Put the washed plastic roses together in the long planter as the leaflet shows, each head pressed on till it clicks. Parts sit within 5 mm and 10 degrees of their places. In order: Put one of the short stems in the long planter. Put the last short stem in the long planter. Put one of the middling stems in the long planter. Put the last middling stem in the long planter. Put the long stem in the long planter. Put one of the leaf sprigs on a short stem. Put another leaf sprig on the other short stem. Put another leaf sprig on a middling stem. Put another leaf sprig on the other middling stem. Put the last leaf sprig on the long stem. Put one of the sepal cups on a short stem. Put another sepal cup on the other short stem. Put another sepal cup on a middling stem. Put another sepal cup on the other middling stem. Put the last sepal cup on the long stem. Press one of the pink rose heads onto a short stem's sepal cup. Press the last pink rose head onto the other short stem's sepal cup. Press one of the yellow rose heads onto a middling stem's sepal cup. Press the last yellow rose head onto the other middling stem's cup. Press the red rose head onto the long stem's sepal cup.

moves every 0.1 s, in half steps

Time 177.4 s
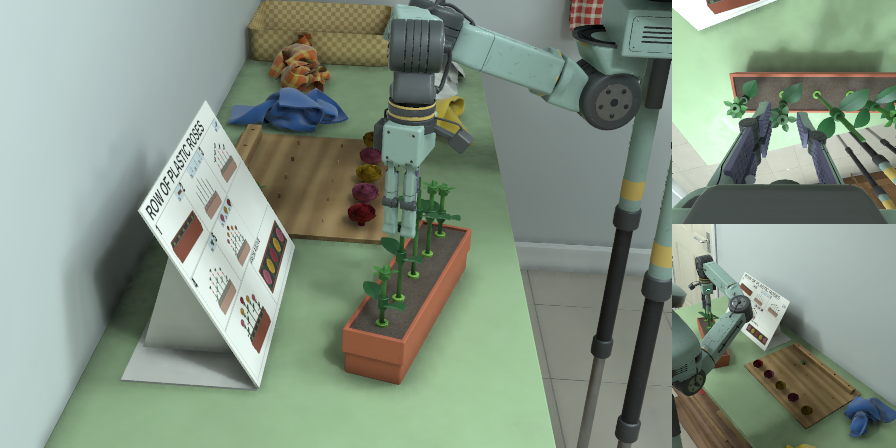C526 R527649561500600500536500593033e540606649

R500506500500500500511
hold
hold
hold
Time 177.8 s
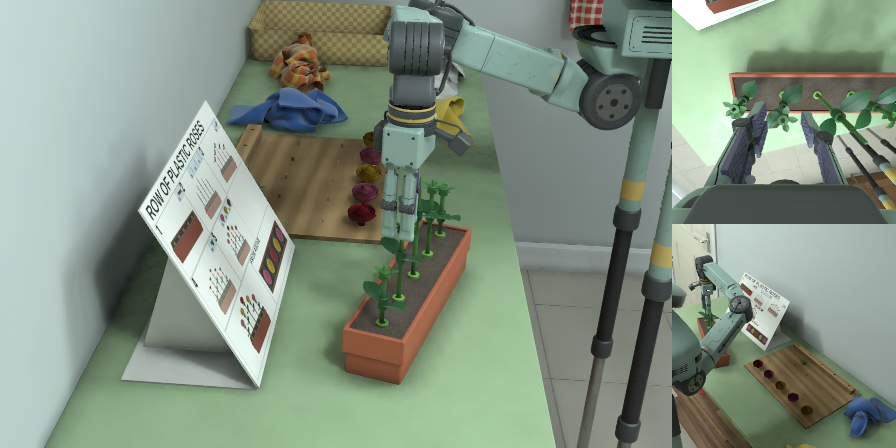C526 R527649561500600500536500593044e540606649

hold
hold
R500474500
R498452505500500500504
R486450529500498500500
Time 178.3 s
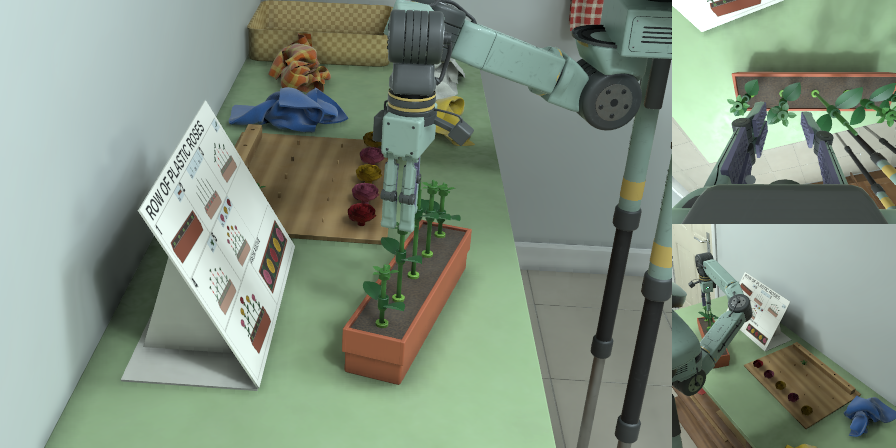C526 R527644562500600500536500593045e541604649

R471468555500496500500
R460496577500496500500
R456518587500496500500
R456530587500496500500
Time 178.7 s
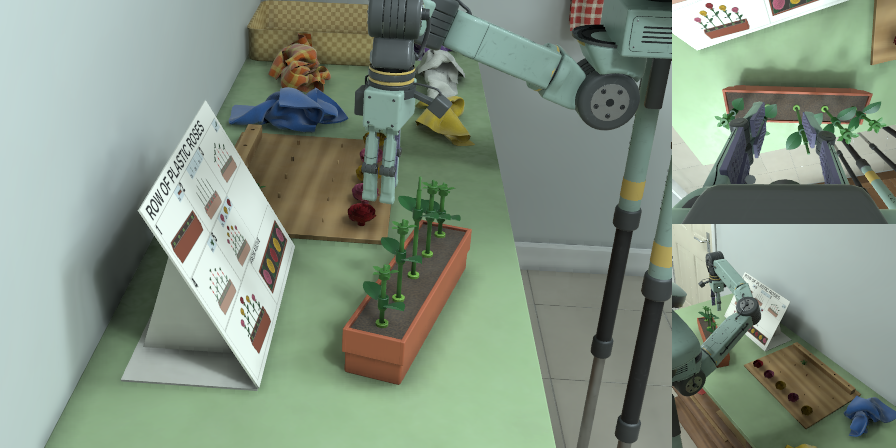C526 R519642577499600500533501594048e538603663

R456532587502496499500
R455532590502496499500
R453532591500496500500
R454532588500496500500
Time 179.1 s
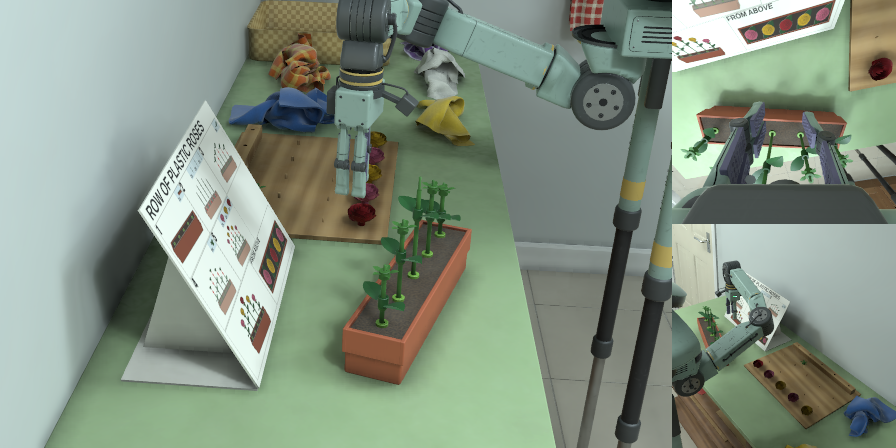C526 R509649597499600499530501595048e536608681

R454532588502494499500
R456532587
R457532589502496499500
R456530587500496500500
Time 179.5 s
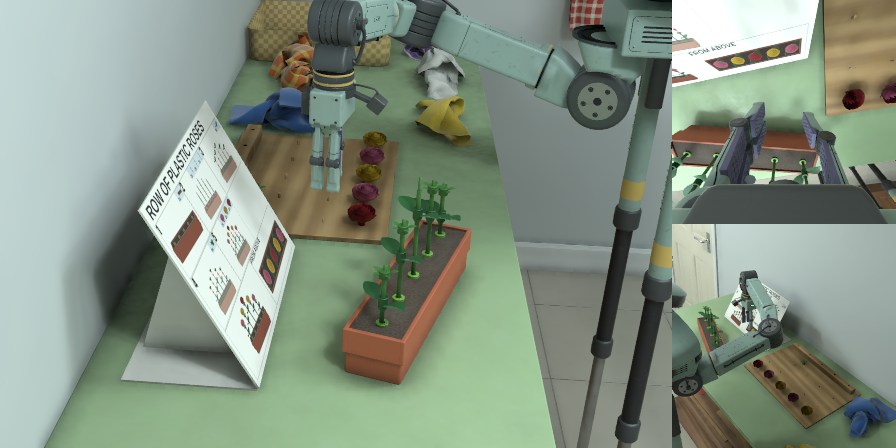C526 R500656616500600500527500596048e538613696

R454530588500496500500
R456530587500496500500
R455532590502496499500
R455532590502496499500
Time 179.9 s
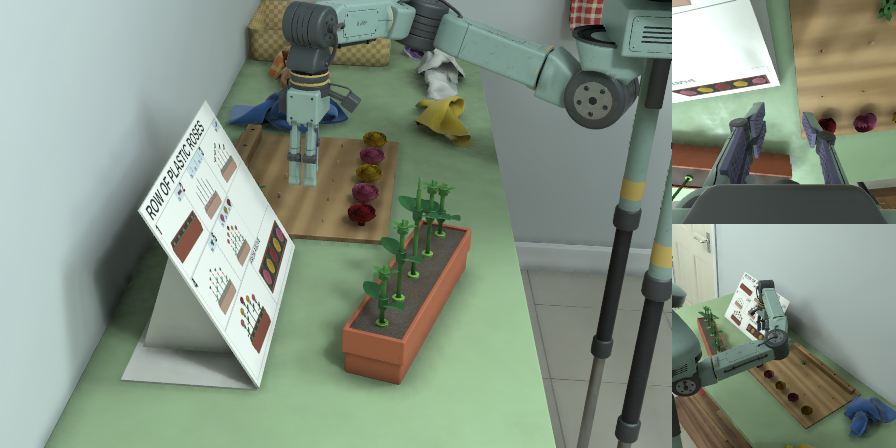C526 R490663635500600500524500597048e541618708

R455532590500496500500
R455532590501496502500
R455532590501494502500
R455530585
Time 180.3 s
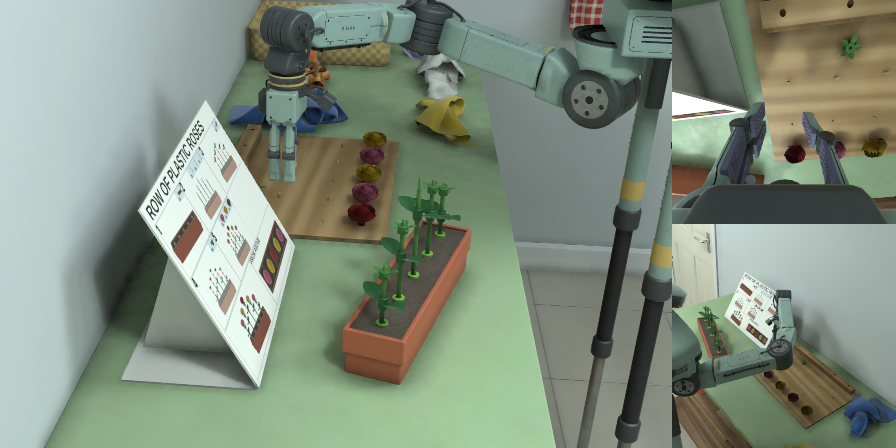C526 R480670655500600500520500598048e545622717

R456530587500496500500
R456532587500496500500
R457530585501496502500
R462526576503496501500
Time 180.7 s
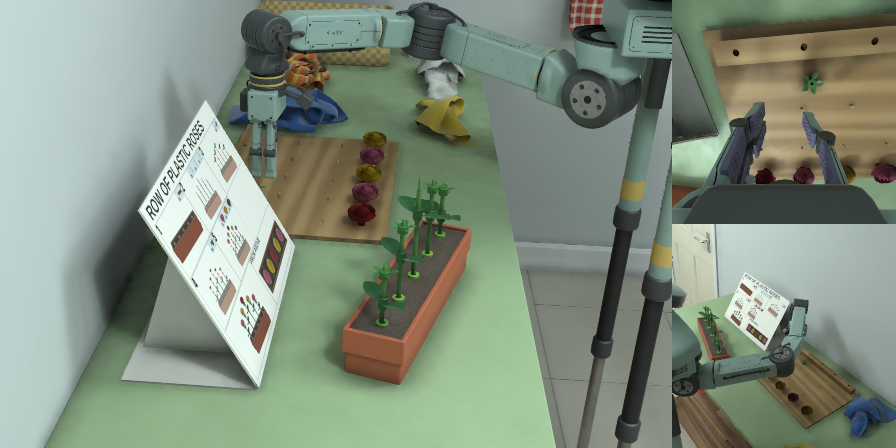C526 R471677674500600499517501599048e547627722

R467522563
R478516541501498502500
R485510528501498502500
hold
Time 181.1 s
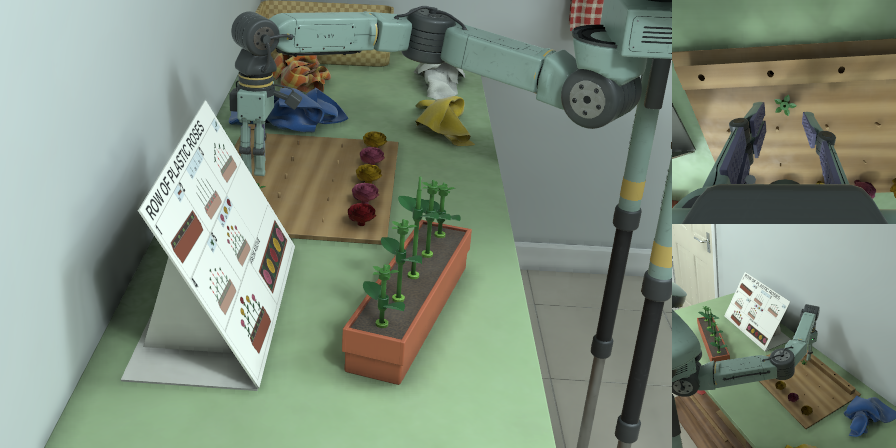C526 R465681685500600500515500599048e547628723

R499500503
R500500500
hold
hold
R500516500
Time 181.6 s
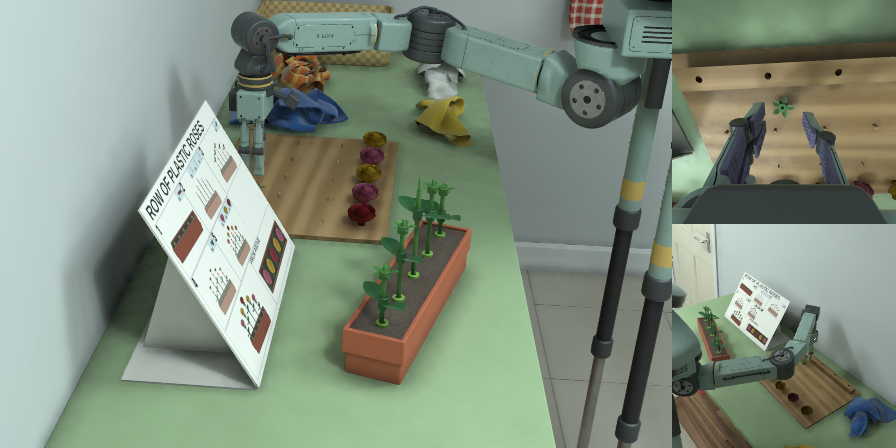C526 R465681685500600500515500599048e547628723

R500532500
R502542499
R502542499
R500534500
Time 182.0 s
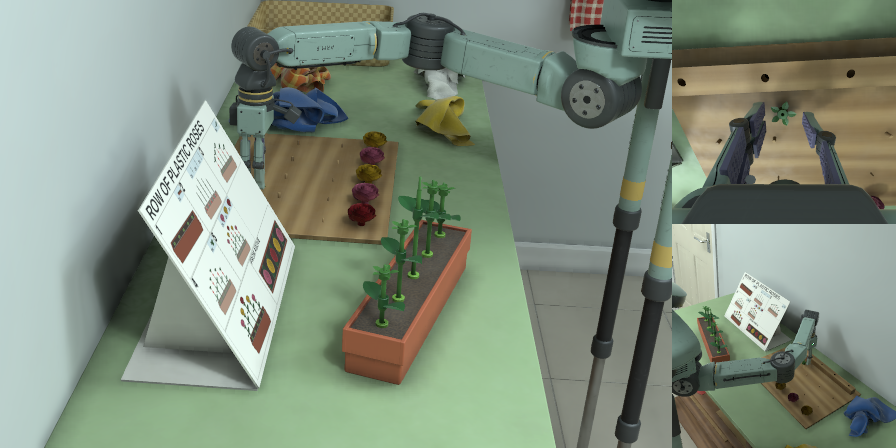C526 R465689685500600500515500599048e547632723

R498522501
R500512500
hold
hold
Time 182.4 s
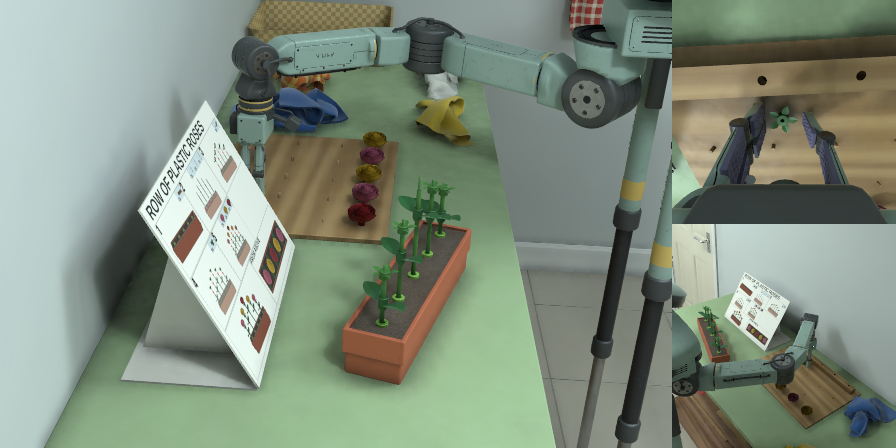C526 R465692685500600500515500599048e547634723

R500498500500500500460
R500498500500500500460
R500500500500500500460
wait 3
R500500500500500500460
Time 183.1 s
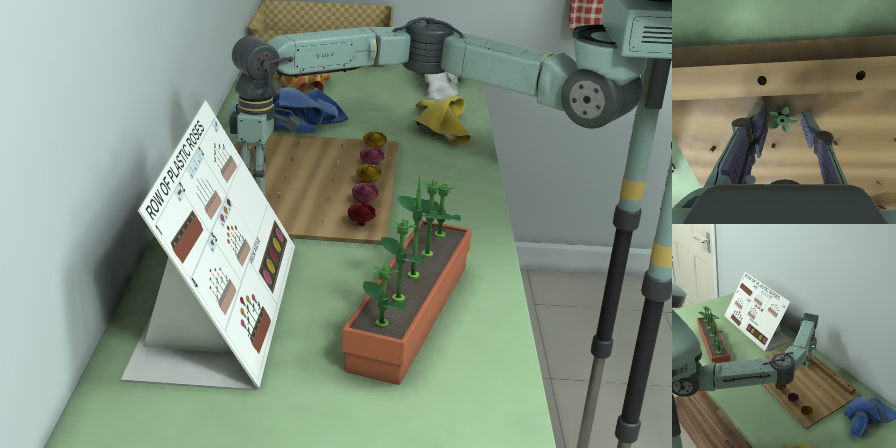C526 R465692685500600500515500599041e547634724

R500500500500500500460
hold
hold
hold
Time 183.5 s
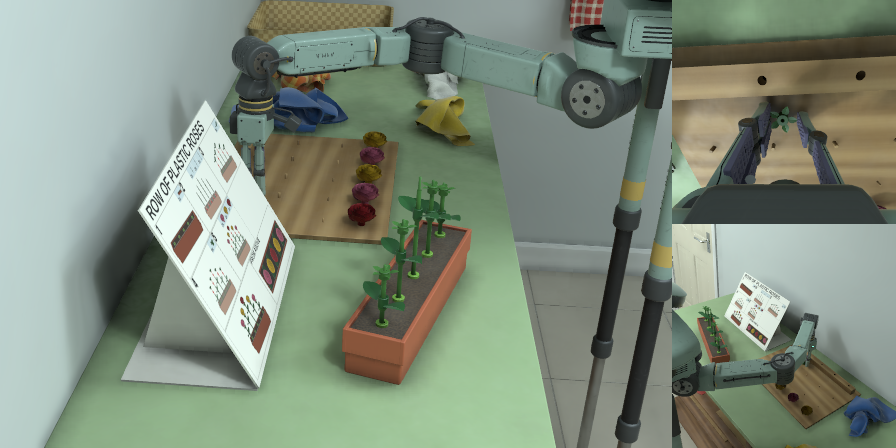C526 R465692685500600500515500599033e547634724

hold
R501474497
R505450491
R520438470500502500500
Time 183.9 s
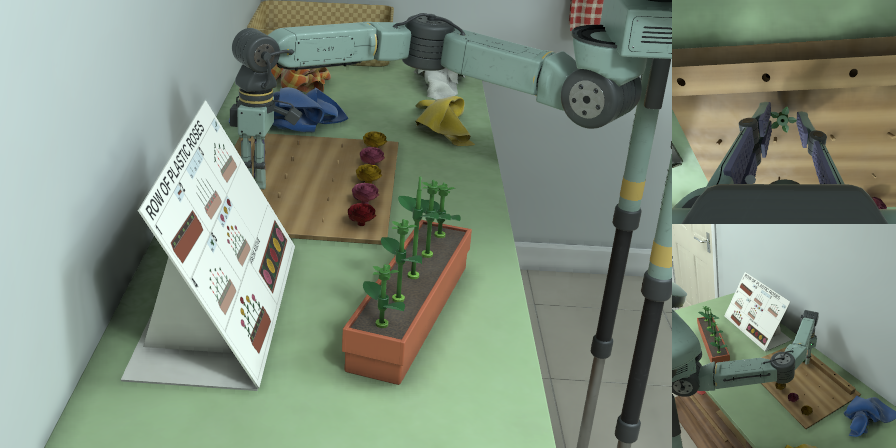C526 R466686684500600500515500599033e547631723

R535440449
R547446429499504498500
R554454420499506498500
R555458417499506498500
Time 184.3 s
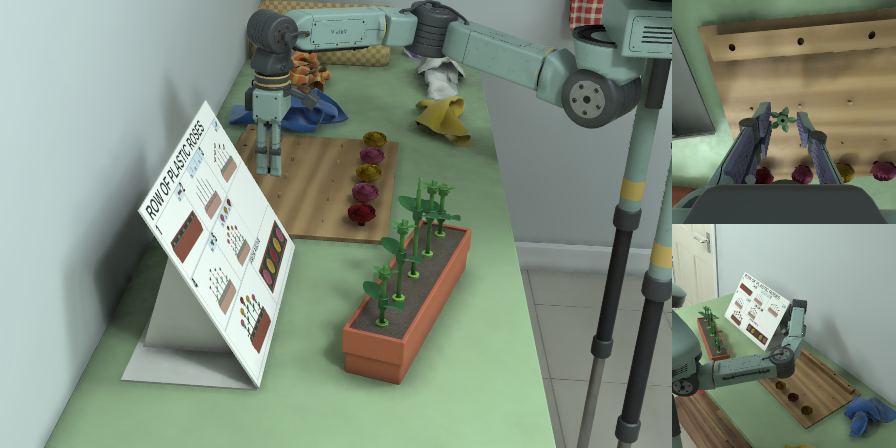C526 R475675670499600500518500598033e548625723

R555458417499506498500e494484485
R555458417499506498500
R554460415
R555460417499504498500
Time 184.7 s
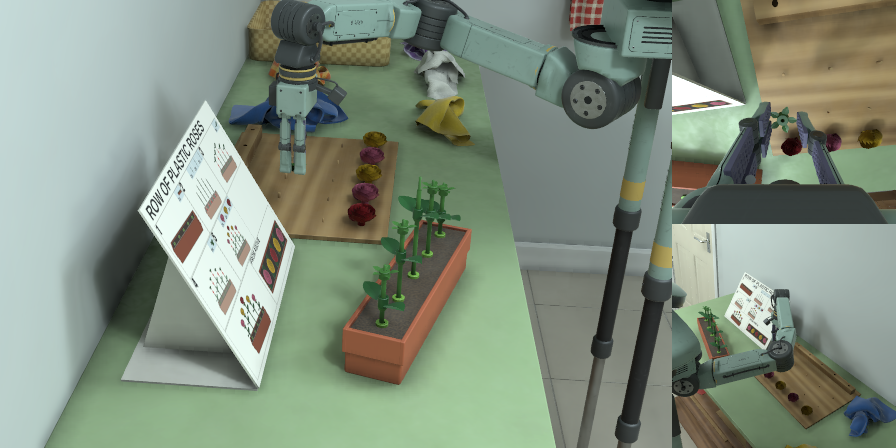C526 R487666652500600500522500598033e546620719

R555460417500506500500
R556458414500506500500
R556458414499506498500
R553458418
